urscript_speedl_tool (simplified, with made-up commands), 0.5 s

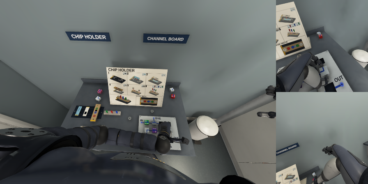R 452 287 166, -59 47 65, 64 -22 74, 96, tips 15 -12 123, 21 106 124, 4 106 125, -13 107 122, -28 104 102. L 211 670 158, 41 91 -2, -5 0 -100, 23, tips 16 -20 124, 15 -71 126, 7 -44 65, -10 -42 57, -22 -41 52. Base. Head 12 54. Camera 698, 0 81 58, 100 0 0

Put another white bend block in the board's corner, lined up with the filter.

right: speedl(in_tool([0.000, 0.000, 0.000, 0.00, 0.00, 0.00]), a=5)
right: rq_move(0)
right: set_thumb([0.000, 0.000, 0.000])
right: set_index([0.000, 0.000, 0.000])
right: set_middle([0.000, 0.000, 0.000])
right: set_ring([0.000, 0.000, 0.000])
right: set_little([0.000, 0.000, 0.000])
left: speedl(in_tool([0.009, -0.003, -0.067, 0.02, -0.01, -0.04]), a=5)
left: rq_move(195)
left: set_thumb([-0.002, -0.003, 0.000])
left: set_index([0.000, 0.000, 0.000])
left: set_middle([0.000, -0.001, 0.009])
left: set_ring([0.000, 0.000, 0.009])
left: set_little([0.002, 0.004, 0.010])
set_base([0.000, 0.000, 0.000])
set_head([0.00, 0.00])
